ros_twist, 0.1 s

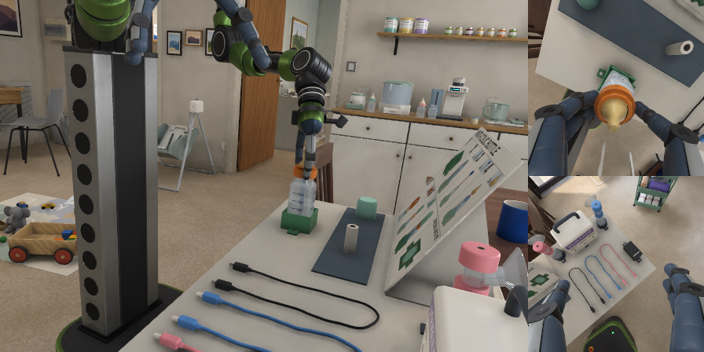R 549 -493 379, 43 -25 -87, -50 -87 0, 126, tips 0 -75 146, 12 74 147, -12 74 147. L 520 -38 145, 0 1 -100, 46 -89 -1, 45, tips 0 31 145, 12 -31 147, -12 -31 147. Camera 805 -854 369, -41 87 -28, 89 45 7

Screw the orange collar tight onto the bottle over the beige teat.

right_twist: {linear: {x: 0.000, y: 0.000, z: 0.000}, angular: {x: 0.00, y: 0.00, z: 0.00}}
right_gripper: {position: 0.126}
right_thumb: {thumb_x: 0.000, thumb_y: 0.000, thumb_z: 0.000}
right_index: {index_x: 0.000, index_y: 0.000, index_z: 0.000}
right_middle: {middle_x: 0.000, middle_y: 0.000, middle_z: 0.000}
left_twist: {linear: {x: 0.001, y: 0.000, z: -0.003}, angular: {x: -0.06, y: -0.04, z: -2.19}}
left_gripper: {position: 0.031}
left_thumb: {thumb_x: 0.000, thumb_y: 0.000, thumb_z: 0.000}
left_index: {index_x: 0.000, index_y: 0.000, index_z: 0.000}
left_middle: {middle_x: 0.000, middle_y: 0.000, middle_z: 0.000}
